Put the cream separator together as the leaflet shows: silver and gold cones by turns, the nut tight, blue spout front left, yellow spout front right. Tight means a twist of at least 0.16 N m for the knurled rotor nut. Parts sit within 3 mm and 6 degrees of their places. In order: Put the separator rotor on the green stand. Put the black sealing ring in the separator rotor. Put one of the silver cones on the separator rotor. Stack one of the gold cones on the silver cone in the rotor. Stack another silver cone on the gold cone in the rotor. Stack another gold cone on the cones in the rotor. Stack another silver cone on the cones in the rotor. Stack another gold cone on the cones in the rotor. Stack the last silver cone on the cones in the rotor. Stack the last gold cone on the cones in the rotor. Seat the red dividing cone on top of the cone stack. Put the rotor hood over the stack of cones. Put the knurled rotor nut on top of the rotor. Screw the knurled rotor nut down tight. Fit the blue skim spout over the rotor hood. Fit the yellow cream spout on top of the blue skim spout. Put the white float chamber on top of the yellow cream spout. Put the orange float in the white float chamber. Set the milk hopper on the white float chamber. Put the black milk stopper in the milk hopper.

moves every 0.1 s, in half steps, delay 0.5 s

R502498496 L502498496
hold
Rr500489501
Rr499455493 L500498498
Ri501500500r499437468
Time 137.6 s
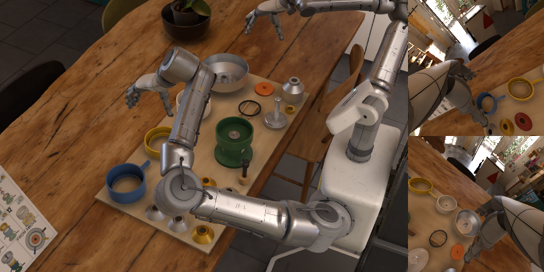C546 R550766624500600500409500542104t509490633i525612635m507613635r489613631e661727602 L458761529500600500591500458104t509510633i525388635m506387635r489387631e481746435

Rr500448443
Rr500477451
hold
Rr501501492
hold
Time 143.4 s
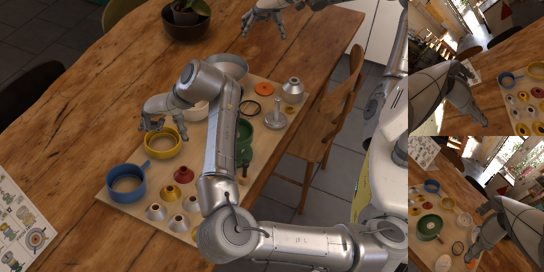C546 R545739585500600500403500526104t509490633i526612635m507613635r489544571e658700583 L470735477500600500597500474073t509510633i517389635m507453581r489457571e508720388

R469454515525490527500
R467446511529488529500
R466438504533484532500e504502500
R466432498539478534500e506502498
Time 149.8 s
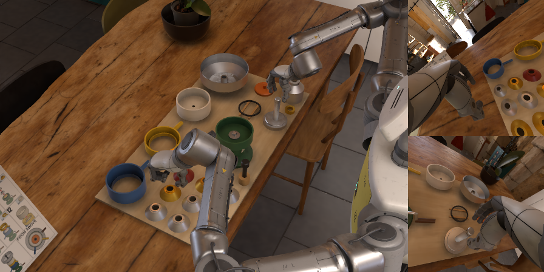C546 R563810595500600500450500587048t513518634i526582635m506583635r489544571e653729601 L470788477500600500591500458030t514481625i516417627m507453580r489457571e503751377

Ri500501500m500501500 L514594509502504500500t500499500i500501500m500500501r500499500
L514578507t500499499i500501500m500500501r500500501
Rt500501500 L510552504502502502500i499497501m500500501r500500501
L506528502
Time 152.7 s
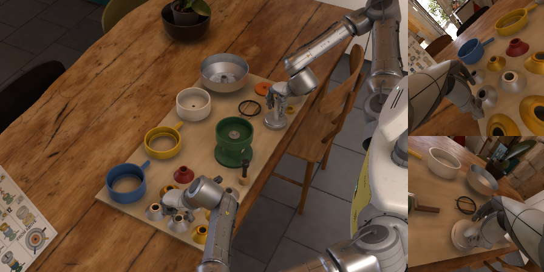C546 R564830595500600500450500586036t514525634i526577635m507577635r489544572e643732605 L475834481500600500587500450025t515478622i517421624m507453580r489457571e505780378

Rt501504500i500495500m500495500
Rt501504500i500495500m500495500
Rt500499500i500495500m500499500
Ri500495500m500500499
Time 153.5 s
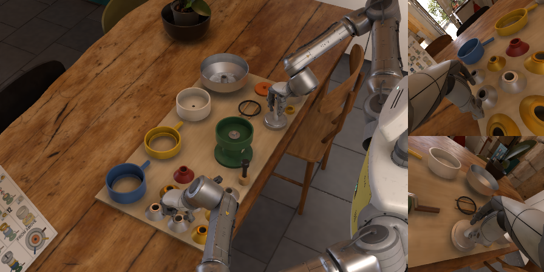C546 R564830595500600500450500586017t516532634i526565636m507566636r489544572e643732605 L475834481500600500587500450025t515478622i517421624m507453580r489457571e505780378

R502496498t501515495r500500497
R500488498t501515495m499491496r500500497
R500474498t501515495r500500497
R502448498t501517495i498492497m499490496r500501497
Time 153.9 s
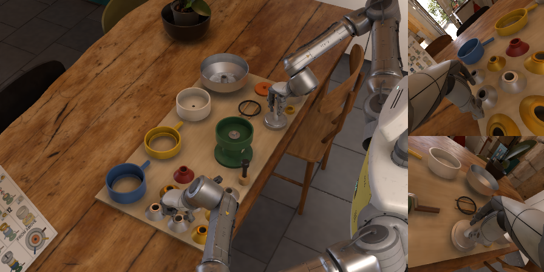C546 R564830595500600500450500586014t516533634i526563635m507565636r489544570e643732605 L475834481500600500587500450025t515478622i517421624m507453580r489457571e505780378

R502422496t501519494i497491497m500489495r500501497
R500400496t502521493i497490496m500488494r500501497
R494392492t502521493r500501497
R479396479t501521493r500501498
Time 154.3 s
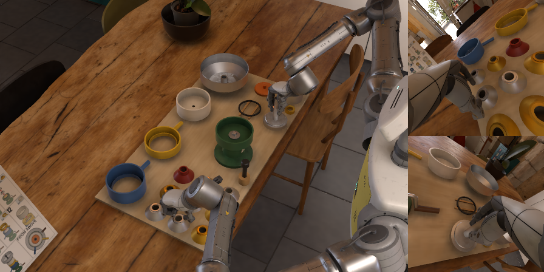C546 R563829595501600500449500586014t516534634i526562635m507565636r489544566e644732605 L475834481500600500587500450025t515478622i517421624m507453580r489457571e505780378

R460410462t501521493r500501499
R439434443t501521493
R425458431t501522493e385492523
R421478426t501522493i498491497
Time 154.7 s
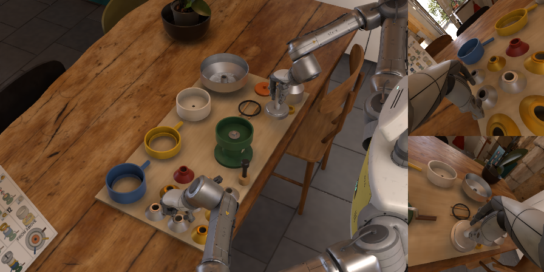C546 R563812595500600500450500586013t516534634i526562635m507564636r489545562e651729602 L475834481500600500587500450025t515478622i517421624m507453580r489457571e505780378

R421486424t501522493
R423494422t501521493
R421494424t501521493
R423496426t501521493
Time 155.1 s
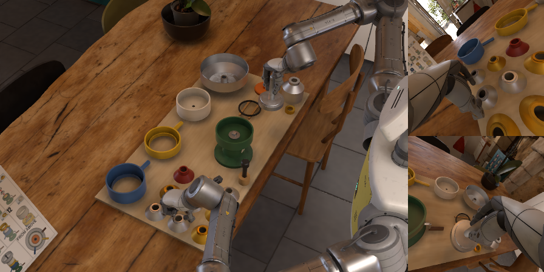C546 R554796586500600500450500586013t516534634i525562635m507564635r489546560e646728603 L475834481500600500587500450025t515478622i517421624m507453580r489457571e505780378

R429496431t501521493e383496471
R446496446500500502500t501521493e411496472
R466494462t501521493e441498477
R485496479t501521493
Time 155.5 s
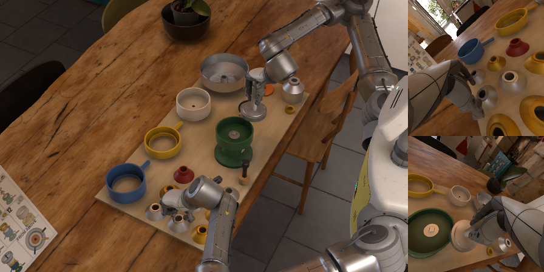C546 R537795570501600500450500586013t516534634i525563635m507564635r489546560e618726604 L475834481500600500587500450025t515478622i517421624m507453580r489457571e505780378

R496496492t501521493
R500494498t501521493
Rt501521493
Rt501521493i499491497
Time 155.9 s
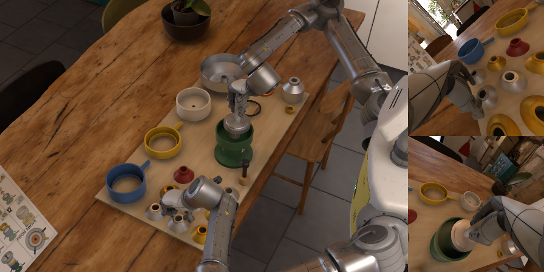C546 R523795557501600500450500587013t516534634i525563635m507564635r489546560e594725599 L475834481500600500587500450025t515478622i517421624m507453580r489457571e505780379

Rt501521493
R502498498t501521493
R502512496t501521493i498492497
R502526494502500502500t501521493
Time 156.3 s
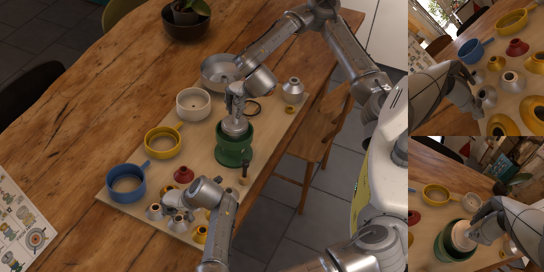C546 R522795556500600500450500586013t516534634i525563635m507564635r489546560e591725597 L475834481500600500587500450025t515478622i517421624m507453580r489457571e505780378

R502530496t501521493
R502524496t501521493
R502516498t501521493m498487494
R502512498t501521493
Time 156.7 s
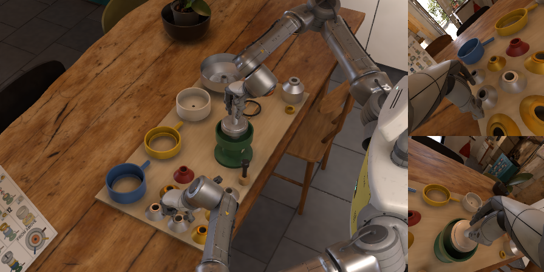C546 R522795556500600500450500586013t516534634i527562635m507564635r489546560e591725597 L475834481500600500587500450025t515478622i517421624m507453580r489457571e505780378

R502510498t501521493
R502510498t500516495i498494498m500491496
Rt500505499i500498500m501497499
Rt500499500i500501500m501500500
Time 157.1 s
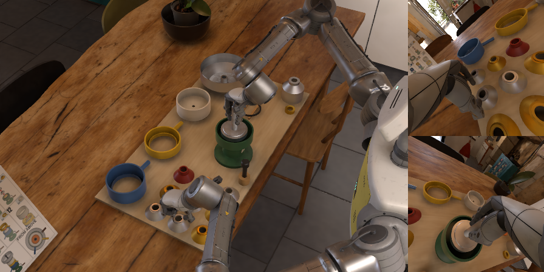C546 R522802555499600501450499586013t516534634i526562635m507564635r489546560e589728597 L475834481500600500587500450025t515478622i517421624m507453580r489457571e505780378

Rm500501500
Rt500499500i500501500
Ri500501500m500501500
Rt500497500i500503500m500503500
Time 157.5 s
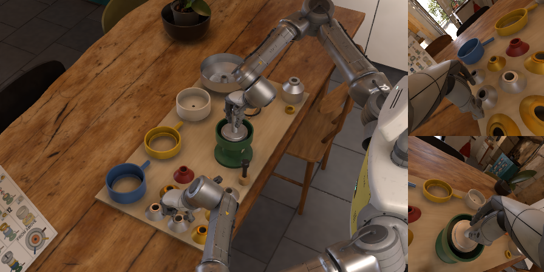C546 R522805555499600501450499586013t516534634i526562635m506564635r489546560e588730597 L475834481500600500587500450025t515478622i517421624m507453580r489457571e505780378

Rt499494499i500508499m500508499r500499503
Rt499492500i500511500m500511499r500498506
Rt499491500i499512500m501511500r500497507
Rt499495500m501506500r500499506
Rr500500505
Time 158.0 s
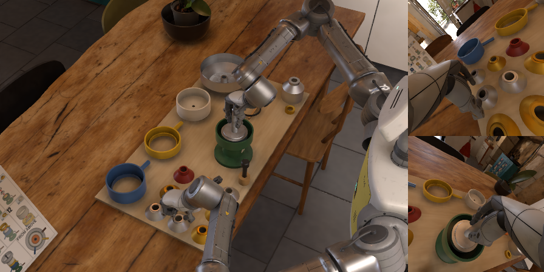C546 R522805555499600501450499586018t515532634i526564636m506567636r489546560e588730597 L475834481500600500587500450025t515478622i517421624m507453580r489457571e505780378

hold
R512494503t500499500i500502500m500502500
R533490516t499495500i500506500m500505500
R555488532t499492500i500509500m500508500
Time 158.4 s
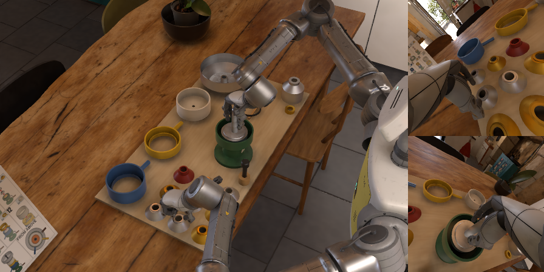C546 R522805555499600501450499586039t514522634i526577635m507579635r489543567e588730597 L475834481500600500587500450025t515478622i517421624m507453580r489457571e505780378

R570492551500502500500t499493500m500507500
R567500569500506502500t500499500i501500500m500501500
R548512582498510504500t500499500i500501500m500501500
R530522591496514506500t499496500i500505500m500504500
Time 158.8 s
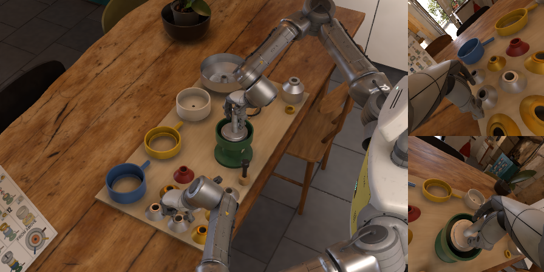C546 R523804556499600501450499586043t514521634i525580635m507581635r489544571e589730598 L475834481500600500587500450025t515478622i517421624m507453580r489457571e505780378

R516528595496516506500t499492500i500509500m500509500
R512532597498516506500t498489500i500510500m500510500
R512534595498516508500t498489500i500510500m500511500
R512538591498514508500t498489500i500510500m500511500
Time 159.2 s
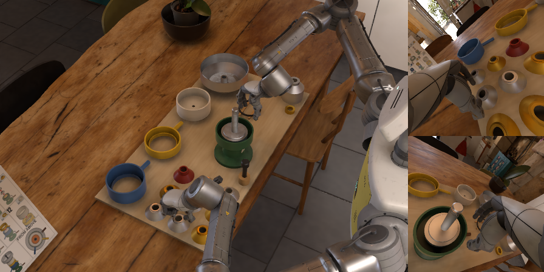C546 R536804569498600500452499588056t513515634i526587635m507587635r489544571e607729603 L475834481500600500587500450025t515478622i517421624m507453580r489457571e505780378

R510550585498514508500t498489500i500508501m500511500e516506501
R511566573498514506500t499490499i500510500m500510500e502512504
R507576556500510506500e486522505
R506578540500506504500
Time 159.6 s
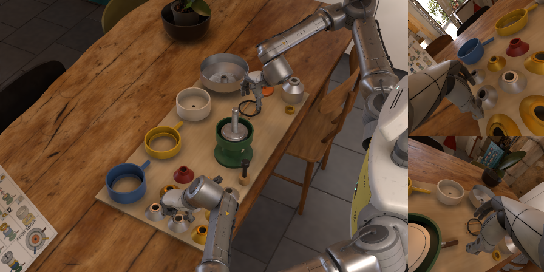C546 R539811590494600497462500593076t511505634i526597635m507597635r489544571e623731606 L475834481500600500587500450025t515478622i517421624m507453580r489457571e505780378

R503562526500504504500
R501542512
R502518502
R502504498
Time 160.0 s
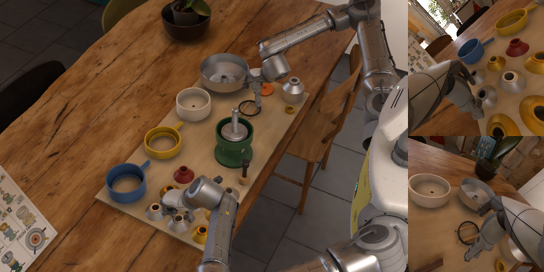C546 R540823607489599495472501596104t509491633i526611635m507611635r489544571e629733607 L475834481500600500587500450025t515478622i517421624m507453580r489457571e505780378

hold
hold
hold
Ri499502499
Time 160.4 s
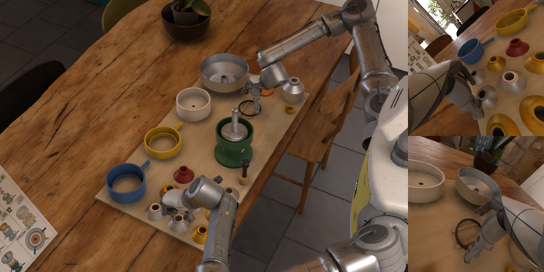C546 R541835612487599495474501596104t509490633i526610636m507612635r489544571e626738608 L475834481500600500587500450025t515478622i517421624m507453580r489457571e505780378

R500496498i497502499m499487501
Ri494502499m498458488
Ri493504498m499441463
Ri494503498m501454449
Rm502479461
hold
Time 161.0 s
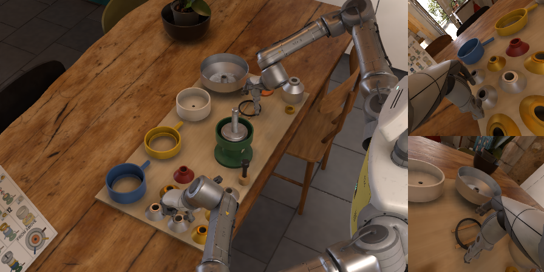C546 R541836612487599495474501596104t509490633i525610636m507612635r489544571e625738608 L475834481500600500587500450025t515478622i517421624m507453580r489457571e505780378

Rm500499494
hold
R500506498
R500520498500502500500
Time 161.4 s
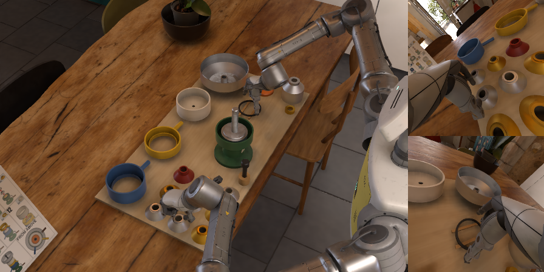C546 R541836612487599496474501596074t509490633i518609635m506552599r489544571e625738608 L475834481500600500587500450025t515478622i517421624m507453580r489457571e505780378

R500530498
R500528496
R502520496500500500500
hold
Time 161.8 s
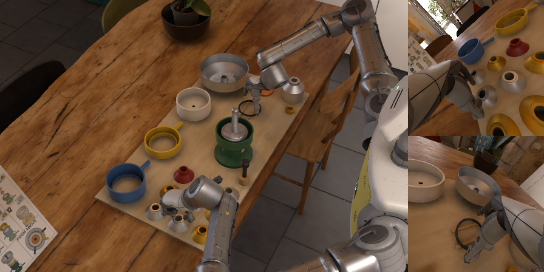C546 R541836612487599496474501596071t509490633i516607636m507547581r489544571e625738608 L475834481500600500587500450025t515478622i517421624m507453580r489457571e505780378

R500500498
Rt501503501i500502500
Rt501507501i500498500
Rt502510501i500494500
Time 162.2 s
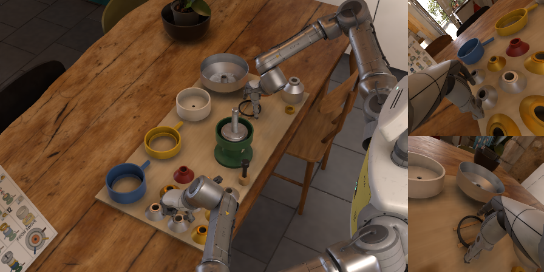C546 R540841612487599495475501597071t509490633i516607636m507547580r489544571e622740608 L475834481500600500587500450025t515478622i517421624m507453580r489457571e505780378

Rt502510500i500496500
Rt501503500i500497500
Rt500499500i500499500
Rt499499500i500497500m500500498r500500499
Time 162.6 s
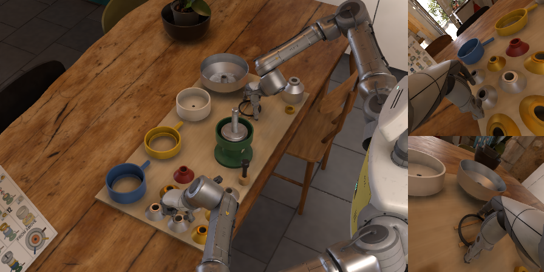C546 R540843612487599495475501597071t509490633i516608636m507547580r489544571e622741608 L475834481500600500587500450025t515478622i517421624m507453580r489457571e505780378

Rt500502500i500497500m500500497r500500498
Rt500503500m500500497r500500497
Rt500503500m500500498
Ri500498500
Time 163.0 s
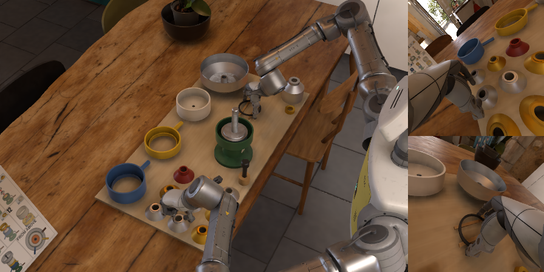C546 R540843612487599495475501597058t510501634i516603636m507547580r489544571e622741608 L475834481500600500587500450025t515478622i517421624m507453580r489457571e505780378

R502496498t500502500i500497500m500500499
R502488498t500502500
R502474498500498500500t500503500i500497500r500500499
R500448498498496502500t500503500
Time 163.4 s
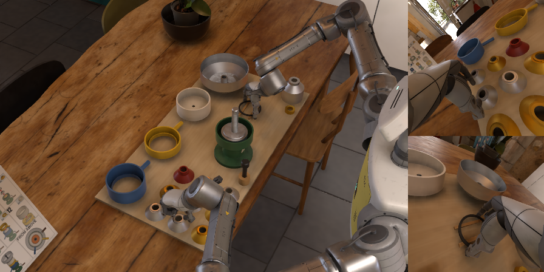C546 R540843612487599495475501597057t510500634i516601636m507547578r489544569e622741608 L475834481500600500587500450025t515478622i517421624m507453580r489457571e505780378

R500422498498494504500t500503500
R502402498498490506500t499502500i500498500
R502392498496488506500t499501500r500500501
R502390498496488506500t499501500i500498500m500500501
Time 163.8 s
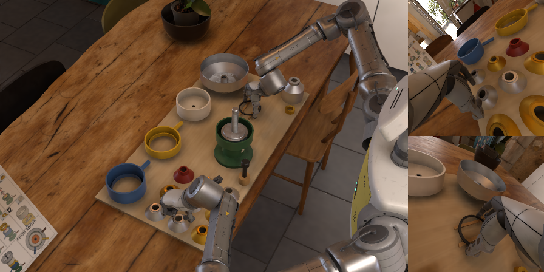C546 R540842612487599495475501597054t511502634i517599635m507547576r489544568e622741608 L475834481500600500587500450025t515478622i517421624m507453580r489457571e505780378

R502390498496488506500t500501500
R498390494496488506500r500500501
R497390488496488506500m500500501
R491398470494486506500t500501500r500500501
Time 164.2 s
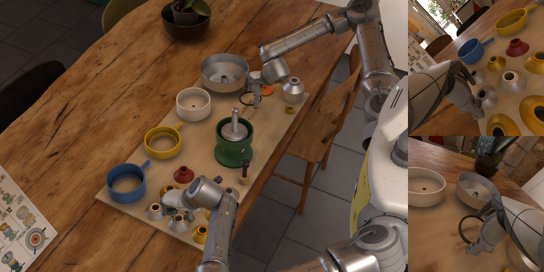C546 R540827612485599494470502595051t511504634i517597635m507547576r489544567e631735607 L475834481500600500587500450025t515478622i517421624m507453580r489457571e505780378

R484408449494482508500t500499500i500502500m500500501
R475430429491478512500t500501500i500499500r500500501
R472452413491476512500t500499500i500502500
R468472402491476512500t500501500i500498500
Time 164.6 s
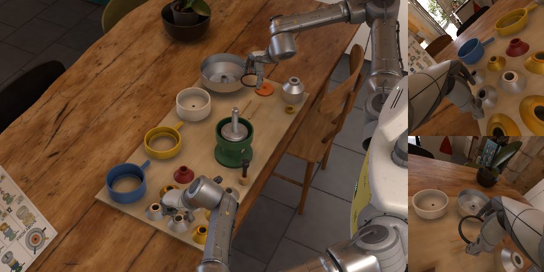C546 R540804612482598489462503592050t511505634i517596635m507547577r489544568e643730604 L475834481500600500587500450025t515478622i517421624m507453580r489457571e505780378

R465488396491478512500m500500501
R465498396491480512500t500502500i500498500
R467500396491478512500e454494506
R469500398492478510500
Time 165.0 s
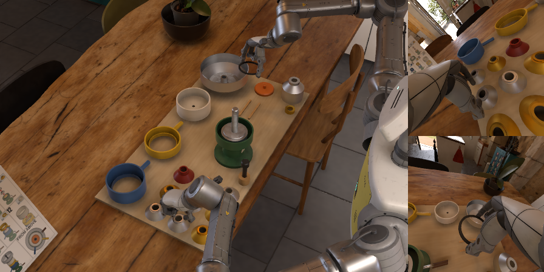C546 R537785602478596482450504586051t511505634i517597635m507547578r489544569e647728603 L475834481500600500587500450025t515478622i517421624m507453580r489457571e505780378

R467500398492480510500
R474526417494484508500
R481558439496488508500
R491584468
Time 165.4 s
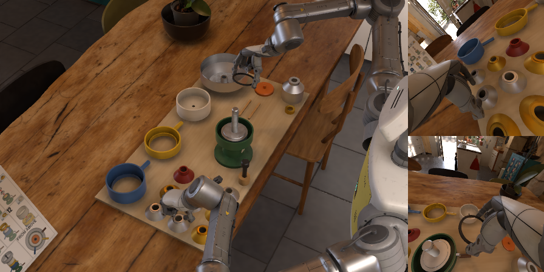C546 R529781580474593473436504577051t511504634i517596635m507547579r489544570e641728604 L475834481500600500587500450025t515478622i517421624m507453580r489457571e505780378

R501596488498498502500i500499500
R504586498
R502562498
R502534498
